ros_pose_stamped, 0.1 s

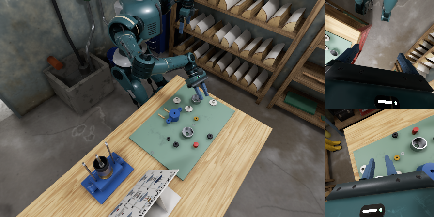R 528 -258 131, 65 -35 -67, -47 -88 1, 30. L 271 98 273, 0 0 -100, 0 100 0, 110. Base. Camera 599 -1000 937, -23 56 -79, 91 41 2
right_pose: {position: {x: 0.5281, y: -0.2583, z: 0.1308}, orientation: {x: 0.888, y: -0.219, z: 0.392, w: 0.100}}
right_gripper: {position: 0.0297}
left_pose: {position: {x: 0.2715, y: 0.0977, z: 0.2728}, orientation: {x: 0.000, y: 1.000, z: 0.000, w: 0.000}}
left_gripper: {position: 0.1100}
base: {forward: 0.0000, left: 0.0000, turn_left: 0.000}

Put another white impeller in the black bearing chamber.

right_pose: {position: {x: 0.5614, y: -0.2107, z: 0.1177}, orientation: {x: 0.885, y: -0.228, z: 0.393, w: 0.102}}
left_pose: {position: {x: 0.2713, y: 0.0976, z: 0.2727}, orientation: {x: 0.000, y: 1.000, z: 0.000, w: 0.000}}
